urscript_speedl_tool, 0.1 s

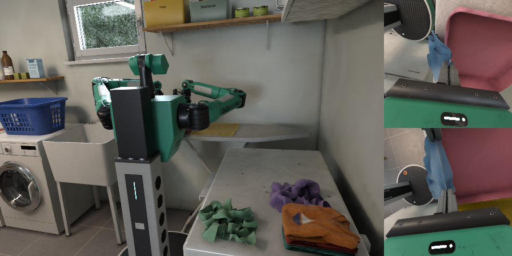R -99 383 1793, -30 95 1, 30 9 95, 2. L -218 384 1824, 23 96 -16, 29 9 95, 3. Base. Camera 551, -2 26 97, 100 6 0

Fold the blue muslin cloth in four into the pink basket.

speedl(in_tool([0.003, 0.137, 0.002, 0.13, -0.07, 0.04]), a=5) # right
rq_move(251) # right
speedl(in_tool([0.018, 0.131, -0.003, 0.09, -0.01, -0.05]), a=5) # left
rq_move(255) # left
set_base([0.000, 0.000, 0.00])
